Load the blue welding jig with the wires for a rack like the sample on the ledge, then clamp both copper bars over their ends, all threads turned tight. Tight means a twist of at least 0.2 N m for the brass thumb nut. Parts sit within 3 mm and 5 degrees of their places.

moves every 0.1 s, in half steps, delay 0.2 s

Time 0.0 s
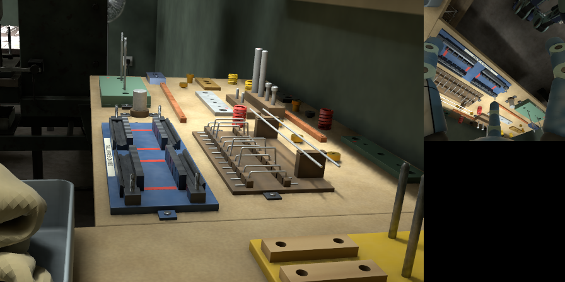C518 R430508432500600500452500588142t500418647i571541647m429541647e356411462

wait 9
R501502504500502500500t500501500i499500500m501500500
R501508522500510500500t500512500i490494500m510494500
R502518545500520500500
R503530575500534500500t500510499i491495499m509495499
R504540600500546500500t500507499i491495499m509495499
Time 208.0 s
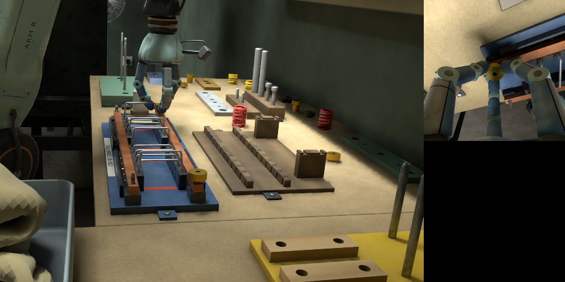C518 R476565509500600499435500424018t500483646i516509647m485508646e445478432

R500498498500608500500
R500498498500610500500
R500498498500606500500
R500498498500606500500
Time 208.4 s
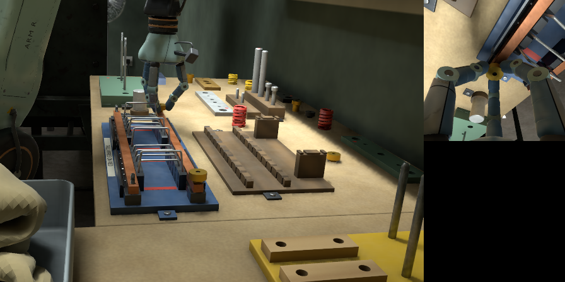C518 R476565509500600500400500491018t500483646i515509647m485508646e445478432

R500498498500608500500
R500498498500608500500
R500498498500606500500
R500498498500608500500
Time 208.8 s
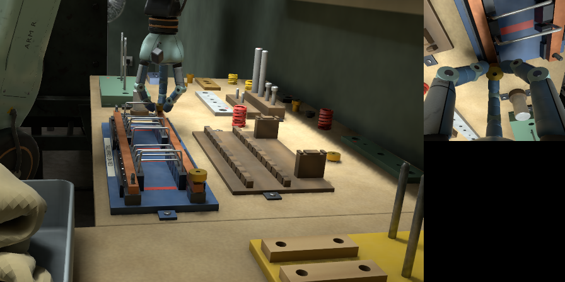C518 R476565509500600500425500566018t500483646i515509647m485508646e445478432

R500498498500608500500
R498498500500610500500
R498498500500608500500m522490487
R498498500500608500500
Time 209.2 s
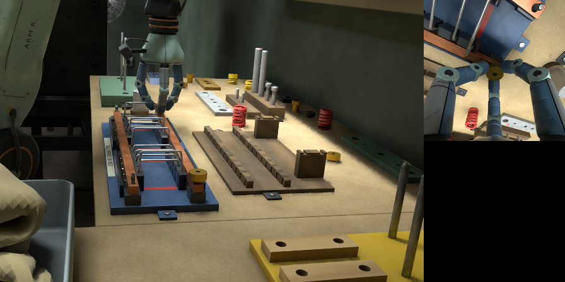C518 R476565509500600500497500600018t500483646i515509647m485508646e445478431

R500498500500606500500
R500498500500608500500
R498498500502610500500
R498498500502608500500
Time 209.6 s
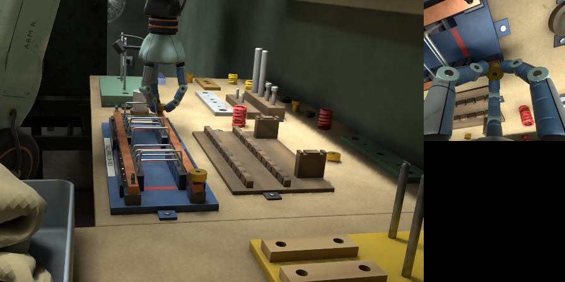C518 R476565509500600500563500578018t500483646i516509647m485508646e445478431

R500498502500606500500
R500498502500608500500
R500498502500608500500
R500498502500606500500
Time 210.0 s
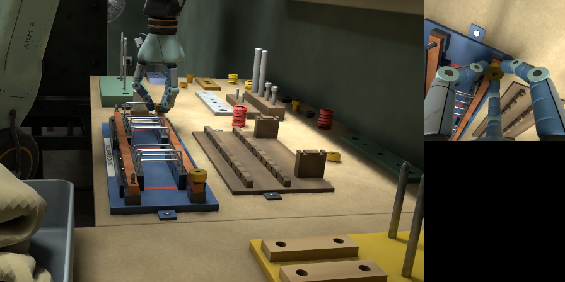C518 R476565509500600500600500496018t500483646i516508647m485508646e445478431

R500496502500606500500
R502496500502608500500
R502498500502608498500
R502498500500608498500
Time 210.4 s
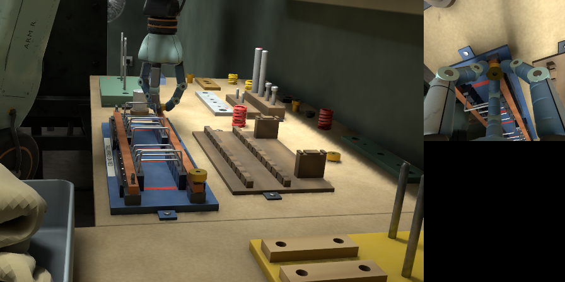C518 R476565509500600500566500425018t500483646i516509647m485509646e445478431

R502496500500600500500
R502496500500562500500
hold
hold
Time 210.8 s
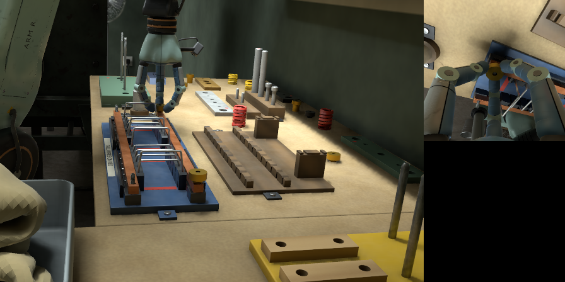C518 R476565509500600500497500400018t500483646i516508647m485508646e445478431

hold
Rt500508496i488494494m511495494
Rt500501500i499500500m501500500
Rt500498500i502501500m498501500
R502498500t500496500i503502500m497502500
hold
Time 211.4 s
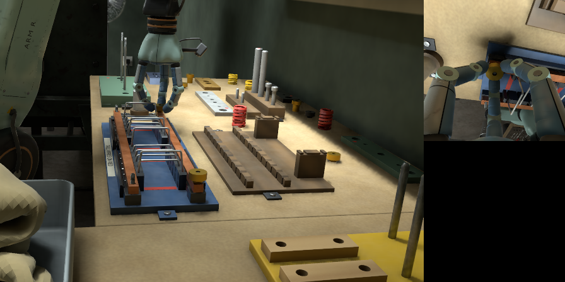C518 R476565509501600500493500400022t500481647i517509647m483509647e445478431

hold
Rt500501500
Rt500501500m499500500
R500496500500476500500t500499500
R500490500500432500500t500499500
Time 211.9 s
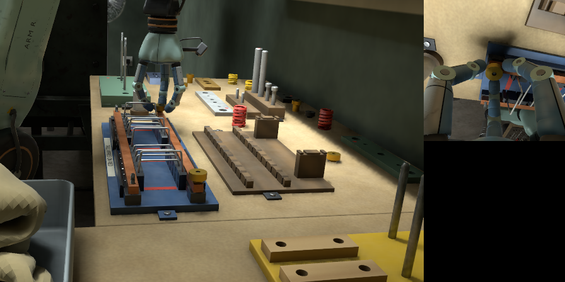C518 R476565509501600500493500400027t500479646i519511647m481511647e445478431

R500486500500400500500t500499500m500501500
R500486498500392500500
R500490500500390500500
R500494500498388500500
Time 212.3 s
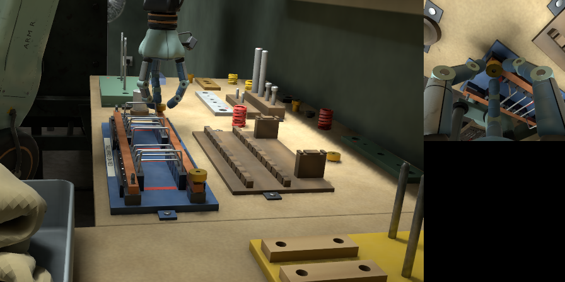C518 R476562509501600500554500416028t500478646i519511647m481511647e444477430

R500498500498390500500
R500500500500392500500
R500500500500392500500
R500500500500390500500
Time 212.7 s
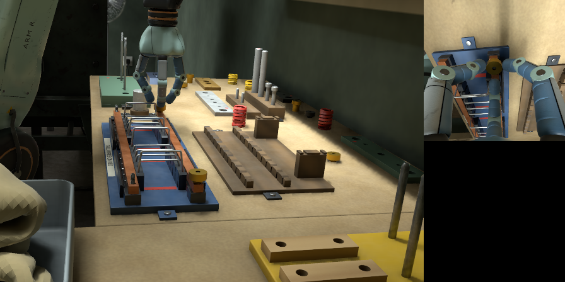C518 R476561509501600501599500485028t500478646i519511647m481512647e444477430

R500500500498390500500
R500500500498388500500
R500500500500392500500
R500500500500390500500
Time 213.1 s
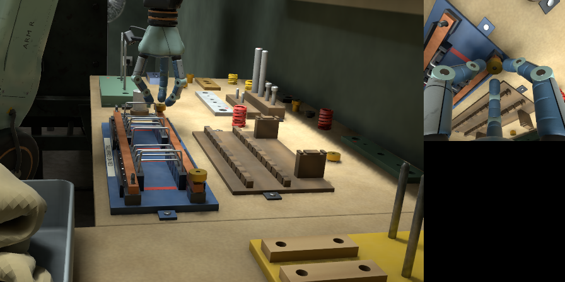C518 R476561509500600500578500563028t500478646i519511647m481512647e444477430

R500500500500392500500
R500500500498390500500
R500500500498390500500
R500500500500390500500
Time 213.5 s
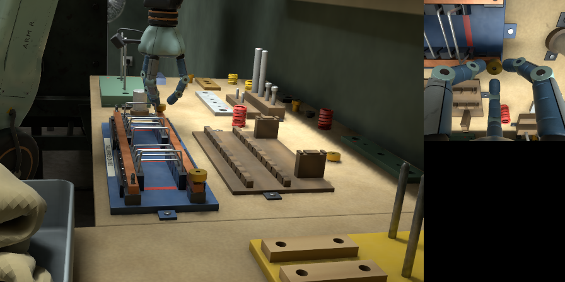C518 R476561509500600500505500600028t500478646i519511647m481512647e444477430

R500500500500390500500
R500500500500392500500
R500500502500392500500
R500500500500390500500
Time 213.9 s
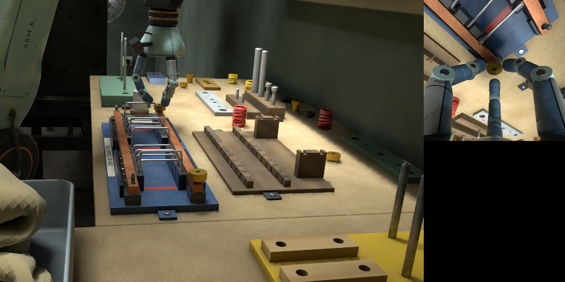C518 R476561509500600500430500571028t500478646i519511647m481512647e444477431

R500504500500390500500
R500508500500388500500
R500512500500388500500
R500514500500392500500
